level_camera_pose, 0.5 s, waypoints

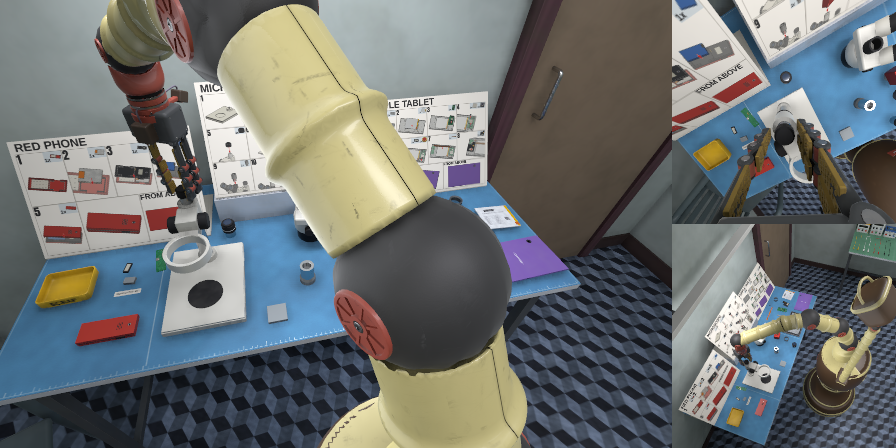R -329 447 585, 0 100 0, 97 0 -24, 42. Base. Camera 695, 1 69 72, 100 -1 0
R418612396500600500597500476042 B500500500

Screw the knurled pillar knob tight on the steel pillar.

R418612396501600500590499543021
